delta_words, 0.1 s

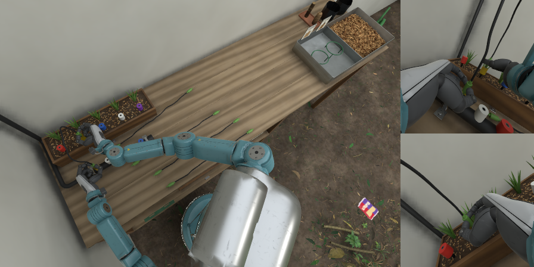R -473 908 336, -97 24 -1, -1 2 100, 2, tips 18 35 105, 18 58 109, 6 45 62. L -403 970 224, 14 36 92, 98 11 -19, 3, tips 19 -33 106, 19 -58 107, 6 -45 62. Base. Camera 1047, 6 93 36, 100 -7 0

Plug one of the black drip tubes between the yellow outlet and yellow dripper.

R left 1 down 9 tipaway 3 close 2t501512495i502487493m500500500 L down 12 near 1 tipleft 2 close 3t500488494i502512493m500500500 B500500500
